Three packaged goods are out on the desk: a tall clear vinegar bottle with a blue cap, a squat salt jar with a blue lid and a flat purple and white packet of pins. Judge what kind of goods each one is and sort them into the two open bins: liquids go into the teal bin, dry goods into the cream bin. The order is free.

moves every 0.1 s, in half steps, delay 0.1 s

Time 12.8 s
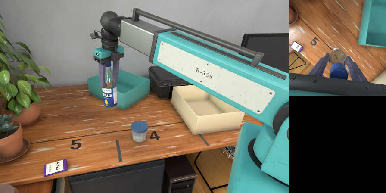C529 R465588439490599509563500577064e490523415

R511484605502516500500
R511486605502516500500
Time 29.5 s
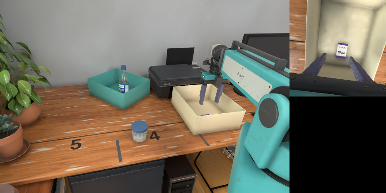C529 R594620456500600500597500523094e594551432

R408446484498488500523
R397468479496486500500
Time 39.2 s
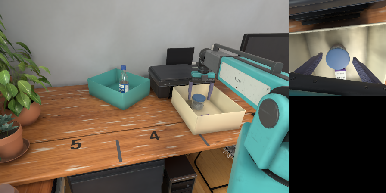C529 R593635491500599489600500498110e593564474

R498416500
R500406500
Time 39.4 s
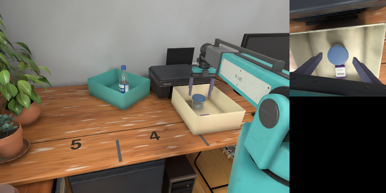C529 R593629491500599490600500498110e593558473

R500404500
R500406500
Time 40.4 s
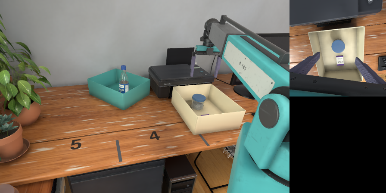C529 R593598491500599489600500498128e593531474

hold
hold
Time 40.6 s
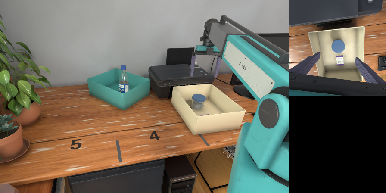C529 R593598491500599489600500498128e593531474

hold
hold
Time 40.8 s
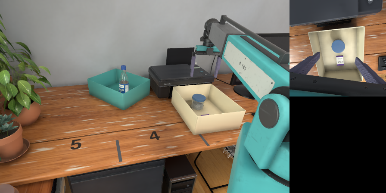C529 R593598491500599489600500498128e593531474

hold
hold
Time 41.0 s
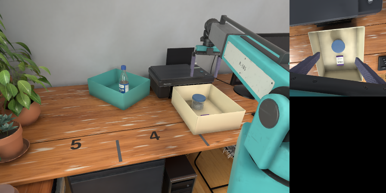C529 R593598491500599489600500498128e593531474

done
